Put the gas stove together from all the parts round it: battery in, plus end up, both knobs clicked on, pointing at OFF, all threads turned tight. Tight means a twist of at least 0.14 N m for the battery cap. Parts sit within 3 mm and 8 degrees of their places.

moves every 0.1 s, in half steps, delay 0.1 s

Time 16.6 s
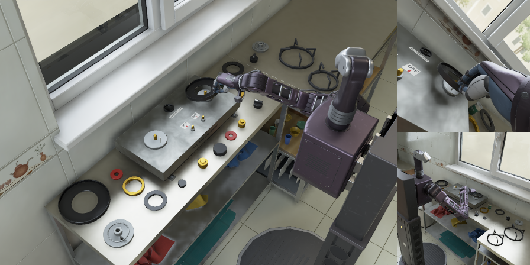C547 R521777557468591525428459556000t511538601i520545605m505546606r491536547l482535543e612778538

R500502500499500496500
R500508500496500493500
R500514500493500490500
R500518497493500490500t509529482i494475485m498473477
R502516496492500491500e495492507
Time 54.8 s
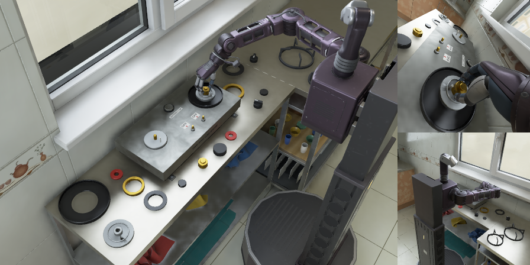C547 R509782567495600493415492447022t512521604i520557605m505556605r491535547l482536543e593727601

hold
R500500497
hold
R500498497
hold
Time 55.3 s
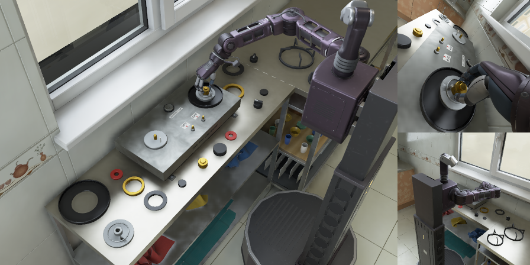C547 R509782567496600493415492447022t512521604i520557605m505556605r491535547l482536543e593727601

hold
hold
R500502497t501513496i499493498m500495498r500501500
R500504497t500504499i500498499m500498499r500501500
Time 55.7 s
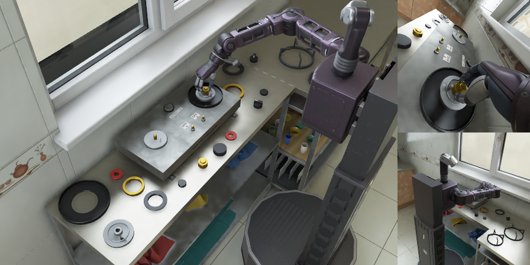C547 R509782567496600493415492447023t512521604i520557605m505556605r491535547l482536543e593727601

R500504497t500499500i500501500m500501500r500499500
R500498497t500496500i500503500m500503500r500499500
R500474497t500495500i500505500m500505500
R503446494t500484500i500516500m500517500r500500502l500500502
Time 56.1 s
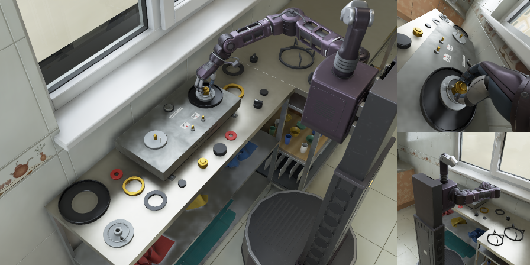C547 R509782567496600493415493447028t512518604i520559605m505558605r491535547l482536543e593726601

R514422482501498499500t500487500i500513500m500514500r500499505l500499503
R526418463501496499500t500491500l501498505
R543438431501492499500l500499503e514440504
R559466404503492497500r500500502l501498503e510442499
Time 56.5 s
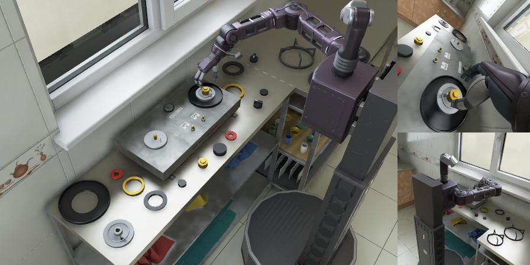C547 R513768562496600493416493446054t512506604i520573605m505573605r491534552l482534546e595716602

R568488387504490496500r500500502l500499503e498452491
R570502383504490496500e488464487
R565532393503490497500r500500502e477486483
R554564411503490497500r500500502
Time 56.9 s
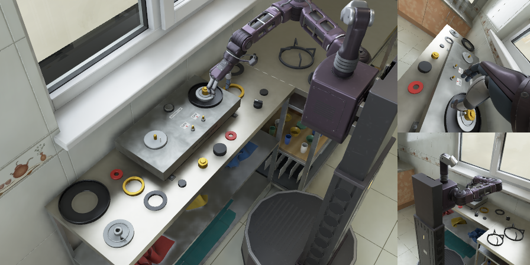C547 R526766541498600496420496440055t512505604i520573605m505573605r492534554l482533550e593709599

R542598433503490497500
R526618455503490497500
R516622472503492500500
R509616483503494500500
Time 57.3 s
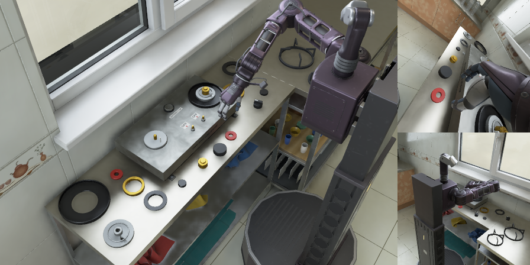C547 R533786529500600499424499435055t512505604i520573605m505573605r492534556l482533550e587723597

R505592490503496500500e489564488
R502566496501498499500e493544490
R500532497e497524494
R500512497e500508500
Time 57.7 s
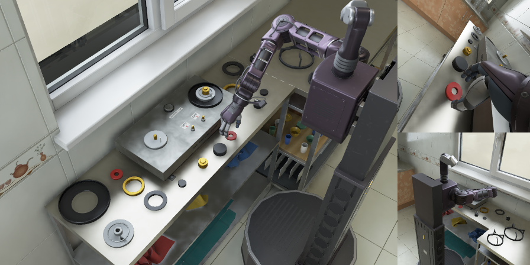C547 R534803528500600500426500433055t512505604i520573605m505573605r492534556l482533550e585733595

hold
hold
hold
R500504500
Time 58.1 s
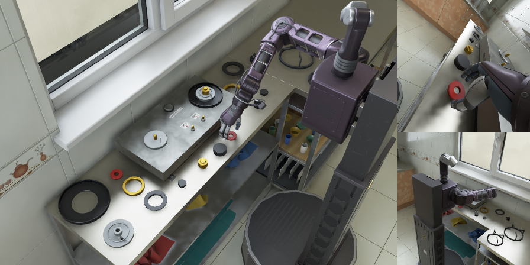C547 R534804528500600500426500433055t512505604i520573605m505573605r492534556l482533550e585733595

R500510500
R501514499501500501500
R501516499
R500512497
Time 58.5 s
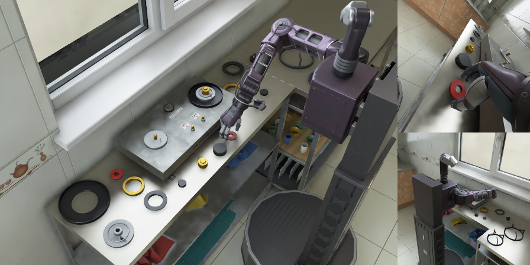C547 R534806528500600500426500433055t512505604i520573605m505573605r492534556l482533550e585735595

R499510499
hold
hold
Rt501506500i500494500m501495500
R501502499500498500500
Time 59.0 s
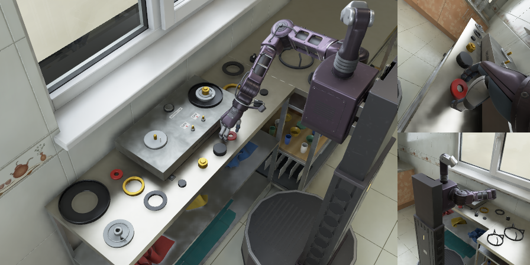C547 R534807528499600500426500433055t512505604i520573605m505573605r492534556l482533550e585736594

hold
Rt500505500i500495500m500495500
Rt500505500i500495500m500496500
Rt500505500i500495500m500495500
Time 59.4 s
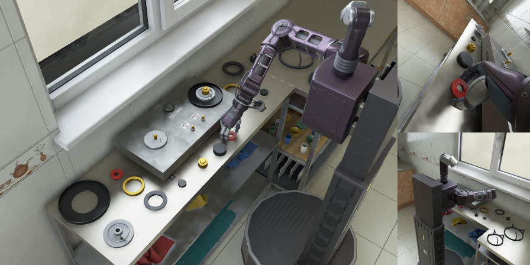C547 R534807528499600500426500432045t513509604i520567605m506567605r492534556l482533550e585736595

Rt500505500i500495500m500496500
Rt500501500i500495500m500496500
Ri499500500m499500500
Rt500506500i499498500m500499500r500500499l501500499
Rt501509500m500498500r500500497l501500498
R500488497501502499500i500497499m500497499
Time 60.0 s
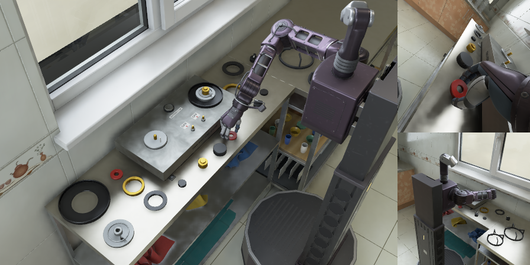C547 R534807528499600500426499432041t512510604i520564605m505564605r492534555l482533550e585736595

R502462493t501508499i500496499m500496499l500500498
R496426493500502500500t500507499i500495499r500500498l500500498
R483398496500502500500
R463386504500514500500
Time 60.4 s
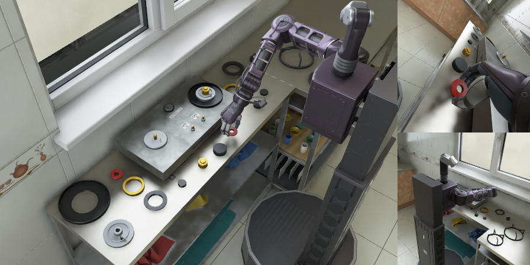C547 R533795527500600500425500434039t513511604i520564605m505563605r492534552l482533547e585727595

R442388507500530500500t500508499i499496500r500501498l500501498
R424404515500544500500e480438478
R410424520500550500500e470450467
R410462520500548500500
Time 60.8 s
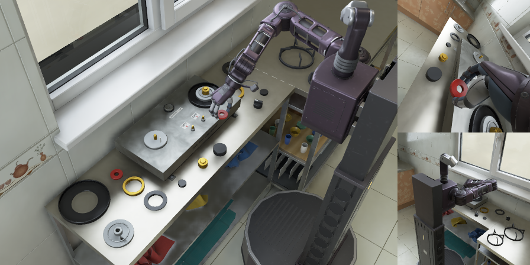C547 R522777530500600500413500451039t512512604i520564605m505563605r492534550l482534545e583716593

R420510516500544500500r500501499
R443544511500534500500
R470556506500522500500
R490544501501510501500
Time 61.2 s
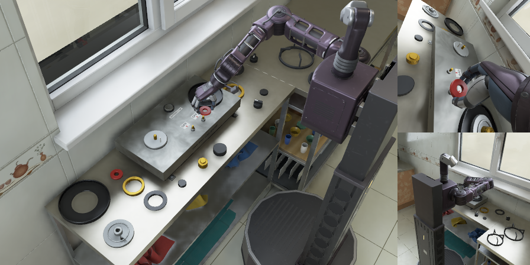C547 R507779533501600500403501477039t512512604i520564605m505563605r492535549l482534545e576716586

R499524499
R501508499
hold
hold
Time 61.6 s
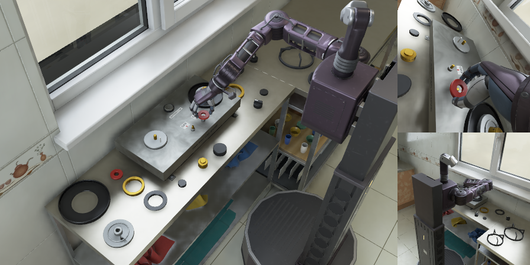C547 R507783533500600500402500479039t512512604i520564605m505563605r492535549l482534545e575721586

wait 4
R501500499
hold
hold
hold
R500500497503500500500
R499500496506500500500
R499502496507500502500
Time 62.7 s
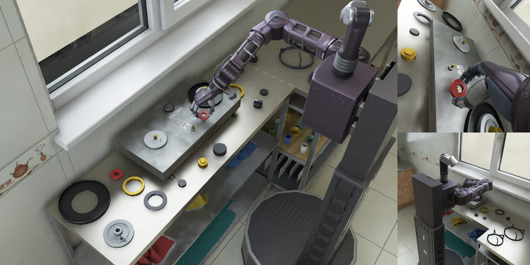C547 R507784533500600502402501479039t512512604i520564605m505563605r492535549l482534545e574721585

R499504496
R500508497
R500508497
R500510497
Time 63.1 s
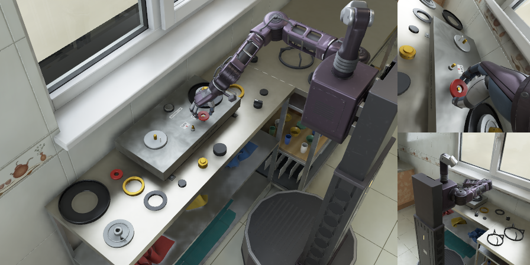C547 R507785533500600503402500479039t512512604i520564605m505563605r492535549l482534545e574721585

R500510497
R500510497
R501510499
R501510499
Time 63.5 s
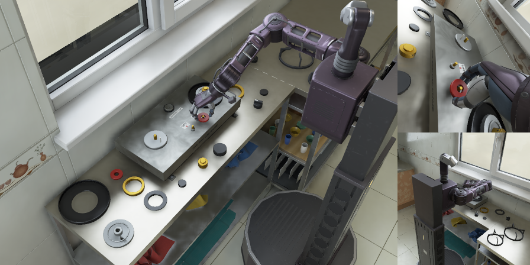C547 R507787533500600503402500479039t512512604i520564605m505563605r492535549l482534545e574723584

R501510499
R500510497
R500510497e496500496
R500508497
